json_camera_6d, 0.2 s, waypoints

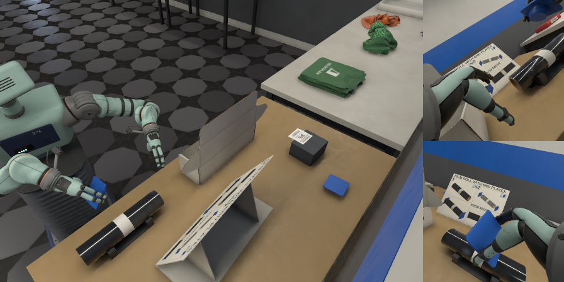R -353 158 851, 52 39 76, 73 26 -63, 79, tips 13 -9 104, 17 86 105, 3 80 105. L -212 84 1062, 9 98 19, -49 -12 87, 81, tips 13 10 103, 18 -89 104, 3 -89 105. Base. Camera 1705, -1 -72 -69
{"right": {"position": [-0.353, 0.158, 0.851], "rotation": [0.444, -0.883, 0.150, 0.733, 0.261, -0.628], "gripper": 0.079, "thumb": [0.013, -0.009, 0.104], "index": [0.017, 0.086, 0.105], "middle": [0.003, 0.080, 0.105]}, "left": {"position": [-0.212, 0.084, 1.062], "rotation": [-0.869, 0.167, -0.465, -0.486, -0.120, 0.866], "gripper": 0.081, "thumb": [0.013, 0.010, 0.103], "index": [0.018, -0.089, 0.104], "middle": [0.003, -0.089, 0.105]}, "base": [0.000, 0.000, 0.000]}

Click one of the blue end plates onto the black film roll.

{"right": {"position": [-0.384, 0.208, 0.835], "rotation": [0.361, -0.926, -0.113, 0.669, 0.341, -0.661], "gripper": 0.064, "thumb": [0.013, 0.004, 0.106], "index": [0.017, 0.080, 0.107], "middle": [0.004, 0.076, 0.105]}, "left": {"position": [-0.231, 0.147, 0.990], "rotation": [-0.813, 0.233, -0.534, -0.581, -0.248, 0.775], "gripper": 0.081, "thumb": [0.013, 0.010, 0.103], "index": [0.018, -0.089, 0.104], "middle": [0.003, -0.089, 0.105]}, "base": [0.000, 0.000, 0.000]}
